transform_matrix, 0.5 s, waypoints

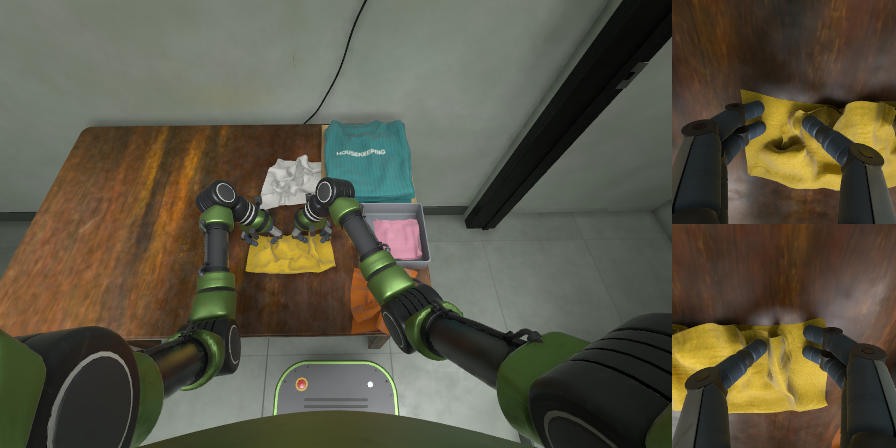R 532 70 17, 2 -1 -100, 19 -98 1, 37, tips 0 -27 145, 12 28 147, -12 26 146. L 525 220 18, 2 1 -100, -5 -100 -1, 38, tips 0 28 145, 12 -28 147, -12 -26 147. Base. Head 0 60. Camera 100 1 859, 50 0 -87, 0 -100 0
right matrix: 0.982 0.188 0.020 0.532 0.188 -0.982 -0.011 0.070 0.017 0.014 -1.000 0.017; gripper: 0.037; thumb: 0.000 -0.027 0.145; index: 0.012 0.028 0.147; middle: -0.012 0.026 0.146
left matrix: 0.998 -0.055 0.024 0.525 -0.055 -0.998 0.005 0.220 0.024 -0.007 -1.000 0.018; gripper: 0.038; thumb: 0.000 0.028 0.145; index: 0.012 -0.028 0.147; middle: -0.012 -0.026 0.147
base: 0.000 0.000 0.000
head: -0.001 1.049

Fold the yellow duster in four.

right matrix: 0.982 0.188 0.020 0.532 0.188 -0.982 -0.010 0.068 0.018 0.014 -1.000 0.017; gripper: 0.050; thumb: 0.000 -0.031 0.144; index: 0.012 0.030 0.146; middle: -0.012 0.031 0.146
left matrix: 0.998 -0.054 0.024 0.524 -0.054 -0.999 0.007 0.221 0.024 -0.008 -1.000 0.017; gripper: 0.050; thumb: 0.000 0.033 0.144; index: 0.012 -0.027 0.146; middle: -0.012 -0.029 0.146
head: 0.002 1.049
